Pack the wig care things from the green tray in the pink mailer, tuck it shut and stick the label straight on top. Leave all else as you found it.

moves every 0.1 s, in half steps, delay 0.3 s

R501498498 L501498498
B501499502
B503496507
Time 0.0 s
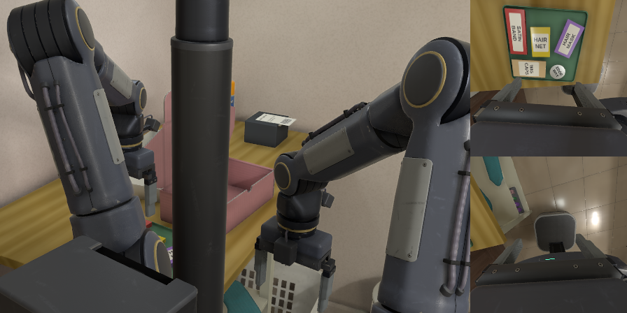C522 R530643437500600500583500444110e561535384 L451631492500600500583500444110e442533424

B507492514
R501500496 B512487521
B516483528
B519479535
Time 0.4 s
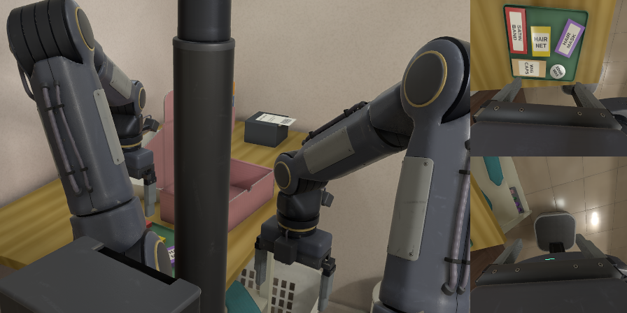C522 R531643438500600499584500445110e562535384 L450631492500600500584500445110e442533424

B522475542
B526471548
L501498498 B530468554
B533466559
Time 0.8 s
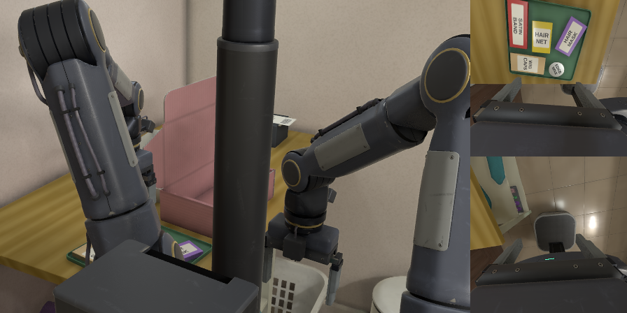C522 R534643441500600500588500453110e569535390 L450631488500600500588500453110e447533421

B537462566
B539460569
B542457574
B544455578
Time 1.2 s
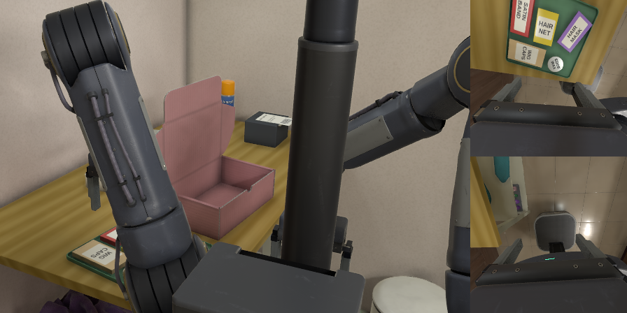C522 R540643449500600500594500467110e582535404 L449631482500600500594500467110e456533416

B545453581
B548451585
B549451586
B551450589
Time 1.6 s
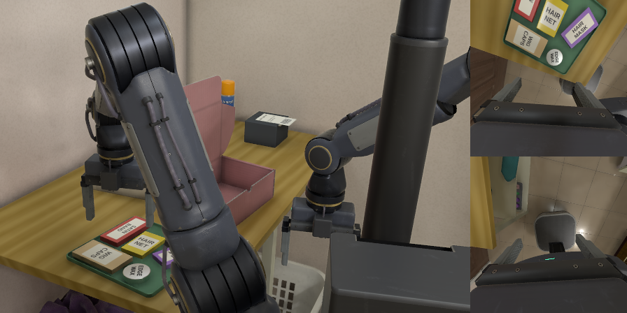C522 R546643462500600500599500488110e595535425 L450631474500600500599500488110e470533411

B551449590
B551449590
B551448591
B551449590
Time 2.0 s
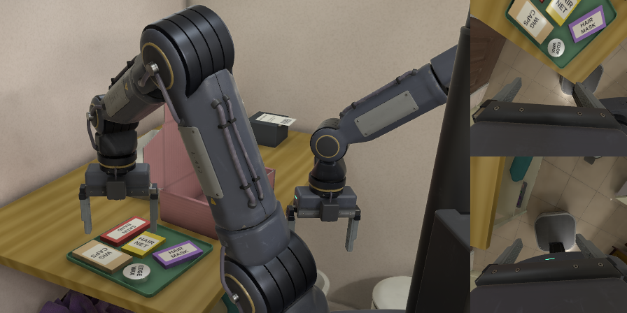C522 R549643477500600500599500513110e606535453 L452631466500600500599500513110e488533409

B549451586
B549451586
B546453582
B546453582
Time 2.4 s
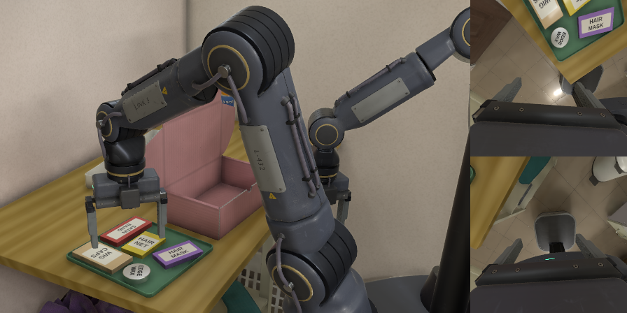C522 R548643493500600500593500538110e609535484 L458631457500600500593500538110e506533412

B542457575
B542457574
B538461567
B536463565
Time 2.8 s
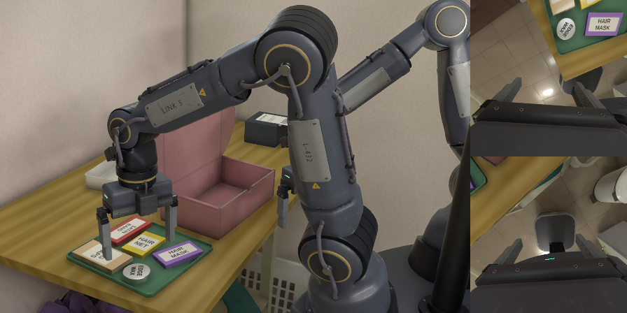C522 R544643505500600500583500556110e605535513 L463631452500600500583500556110e522533419

B531467557
B529469553
B525473546
B521477539
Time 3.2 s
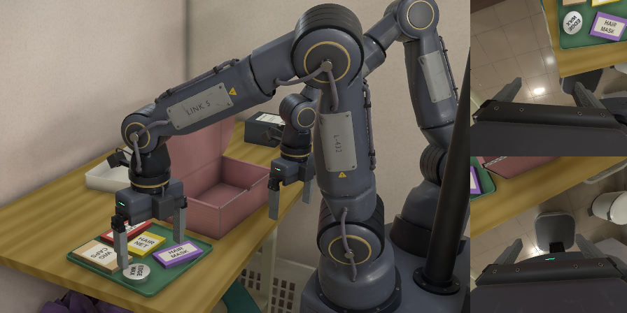C522 R538643516501600500570500571110e596535536 L469631448500600500570500571110e534533427

B517481532
B513485525
B510489519
B506492512
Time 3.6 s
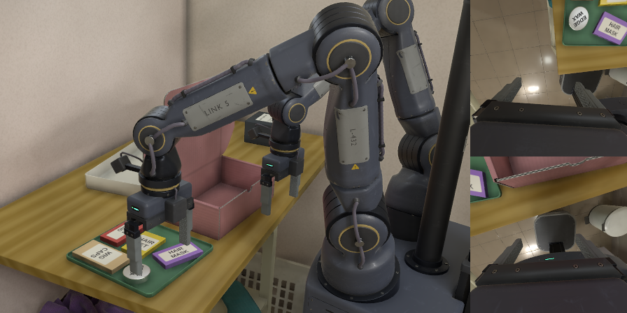C522 R532643523501600500559500581110e587535551 L474631446500600500559500581110e541533434

hold
hold
hold
hold
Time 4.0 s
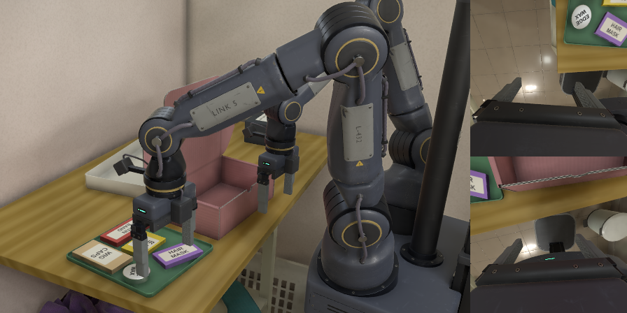C522 R530643525501600500555500584110e583535556 L476631445500600500555500584110e544533437

hold
hold
hold
R509490524501500504500 L487502520500500500466
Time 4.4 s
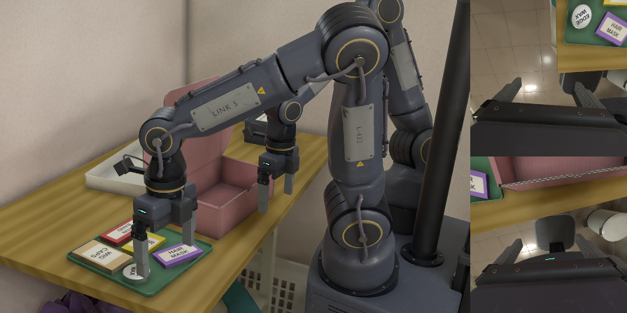C522 R530643525501600500555500584110e583535556 L476631445500600500555500584110e544533437

R514482554504500505500 L469506544
R520472584505500509500 L451510568
R522468598507498510500 L442512579
R526464603507498510500 L438514587
R524466605507498510500 L438514587501498502500
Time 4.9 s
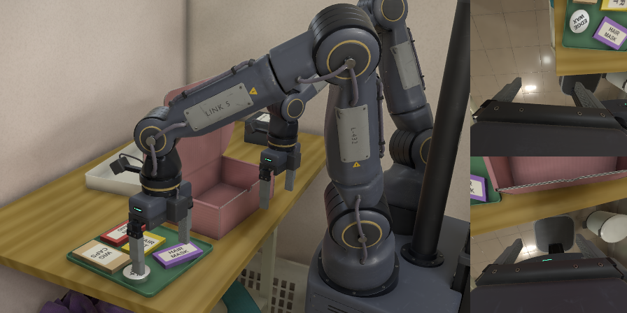C522 R531641530499600501555500584110e587534559 L473632449501600500555500584110e540534438

R525464607507500510500 L436514587
R525464607509500510500 L436514587
R527464607509500510500 L434514588
R527466609510498512500 L434514588
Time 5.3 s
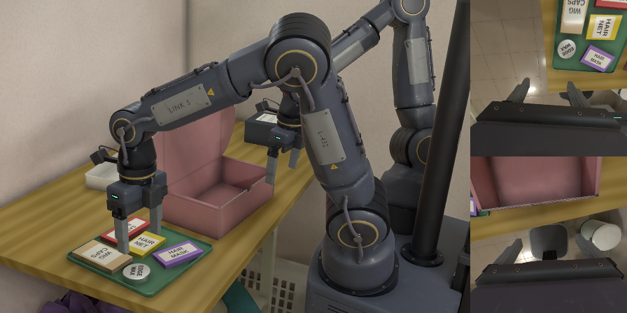C522 R535634551491599505554501584110e603532567 L460635466501600500554500584076e524539442

R524466605508498512500 L437514585
R524464605507500510500 L438514582501498502500
R524464605507500510500 L450512566
R524464605507498510500 L466508547
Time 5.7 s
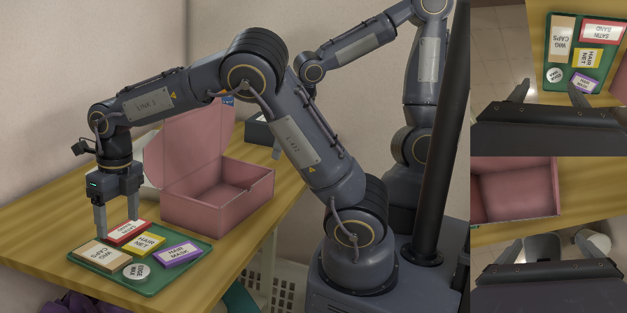C522 R540627573483598510553500585110e618532570 L446638483501600500554500584076e509547451

R525464607510498512500 L483502526
R524466605509500510500
R526466603507500510500
R523466600507500510500
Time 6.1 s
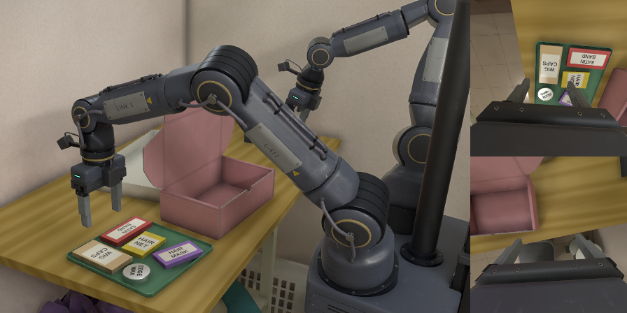C522 R543621592476596514552501585110e629533570 L435641496500600500553500585076e499555461

R519472582507500508500
R515480558506500507500
R509488531
hold
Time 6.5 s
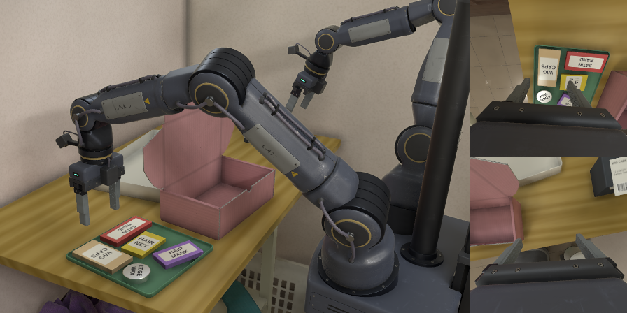C522 R548613617468593519552501586110e632533570 L434641499500600500553500585076e498556462

hold
hold
hold
hold
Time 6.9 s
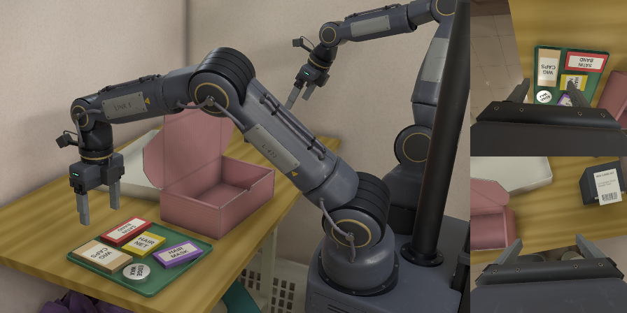C522 R550611625465591521552500586110e632533570 L434641499500600500553500585076e498556462

R503498497 L501498498
hold
hold
hold
L502520499
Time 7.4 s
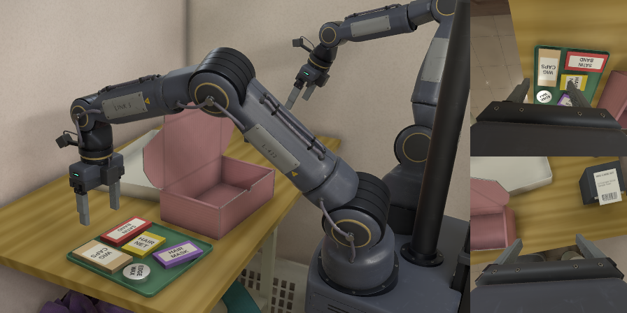C522 R550611624465591521552500586110e632533570 L434641499500600500553500585076e498556462

L504546499
L504574499
L501584498
L501576498
L501558498
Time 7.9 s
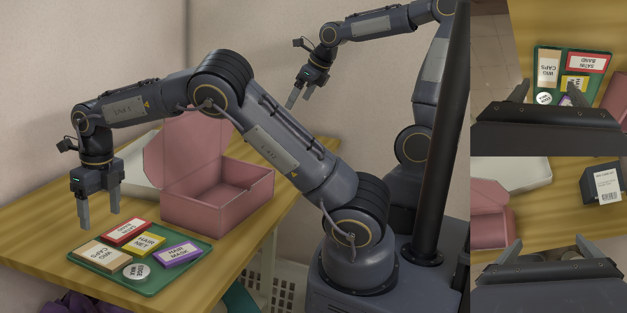C522 R550611624465591521552500586110e632533570 L434645498500600500553500585076e497557462

L502544499
L502536499
L500520500
L500506500
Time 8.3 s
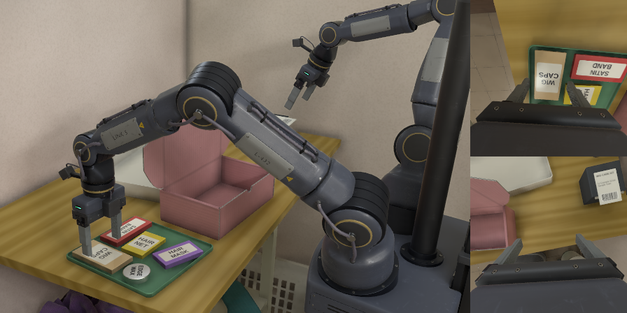C522 R550611624465591521552500586110e632533570 L434661498500600500553500585076e493563464

hold
L502498499500500500497
hold
hold
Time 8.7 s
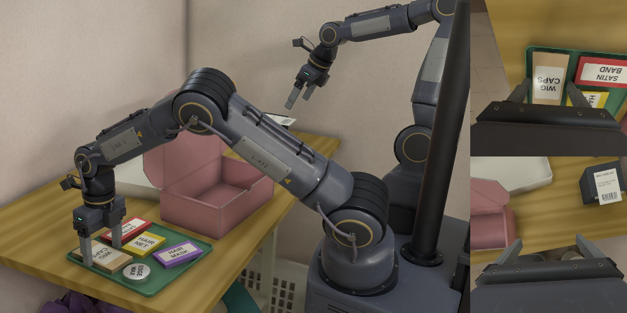C522 R550611624465591521552500586110e632533570 L434666498500600500553500585076e491565465

L502498499500500500497
hold
L502498499500500500497
hold
L502500499500500500497
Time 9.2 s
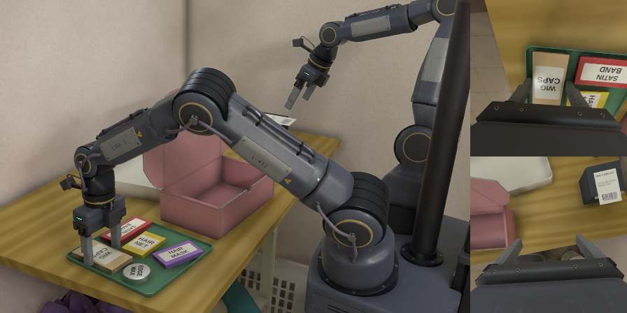C522 R550611624465591521552500586110e632533570 L434666498500600500553500585071e491565465

hold
L502498499500500500497
hold
L501498498500500500497
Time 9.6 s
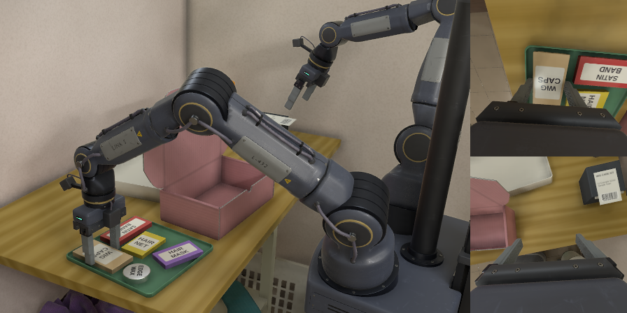C522 R550611624465591521552500586110e632533570 L434666498500600500553500585065e491565465

hold
L502498499500500500497
hold
L502498499
hold
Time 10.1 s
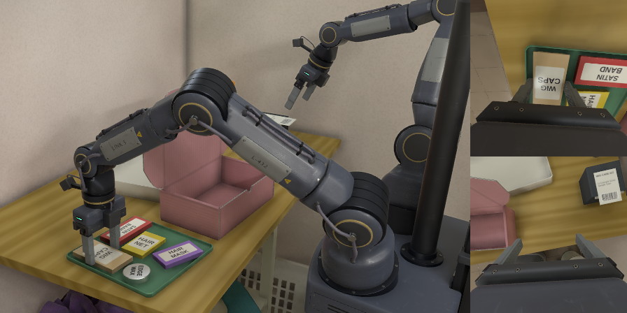C522 R550611624465591521552500586110e632533570 L434666498500600500553500585064e491565465

L502494499
L502472499
L507446502
L529430514
L558432529
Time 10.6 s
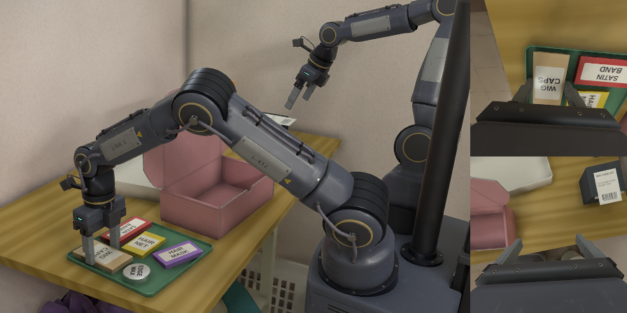C522 R550611624465591521552500586110e632533570 L434666498500600500553500585063e491565465

L581442541e546448495
L593450548
L595458549500498500500
L595460554
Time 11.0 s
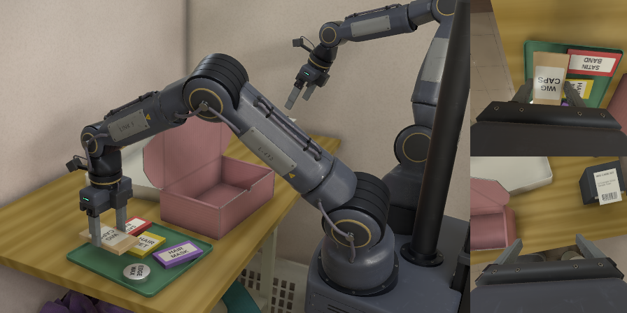C522 R550611624465591521552500586110e632533570 L439654501500600500553500585063e497557464

L594464560
L588470566
L580476575
L576480584
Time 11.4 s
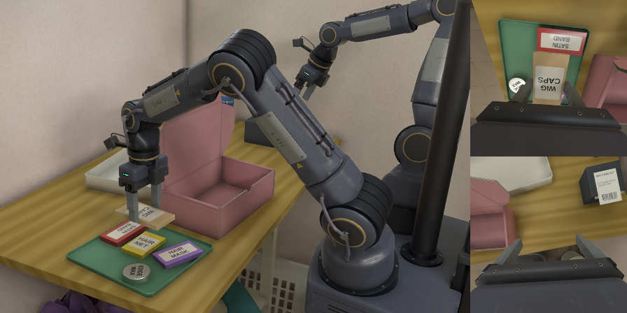C522 R550611624465591521552500586110e632533570 L456646511500600500553500585063e507547464

L570488590
L567494593500498500500
L563500594
L561502595
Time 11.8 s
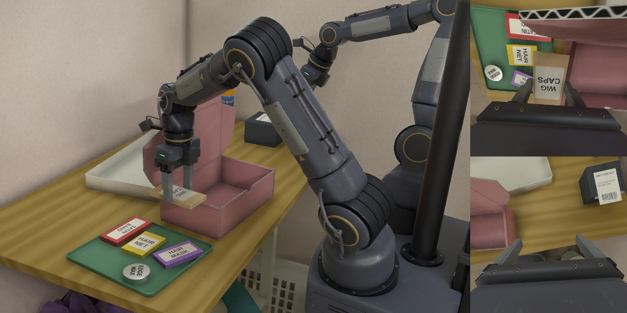C522 R550611624465591521552500586110e632533570 L473640525500600500553500585063e513544470

L559504597
L554506595
L541506576
L528504552
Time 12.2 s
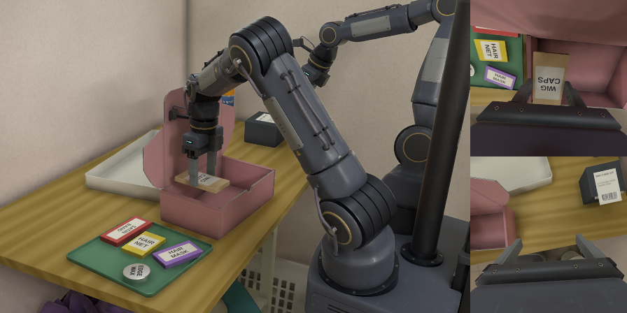C522 R550611624465591521552500586110e632533570 L487639547500600499552501586063e514545483

L514502527502500499500
L505500509
hold
hold
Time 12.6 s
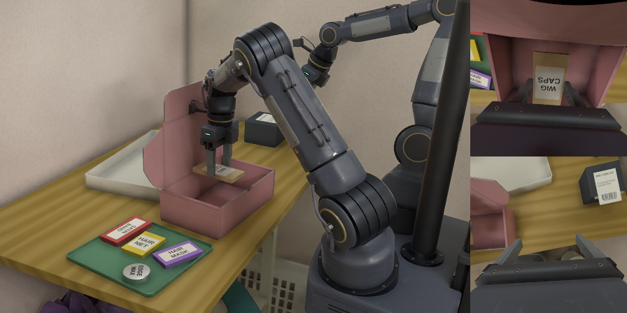C522 R550611625465591521552500586110e632533570 L496641564500600499552501586063e516550496

hold
hold
hold
L499498496
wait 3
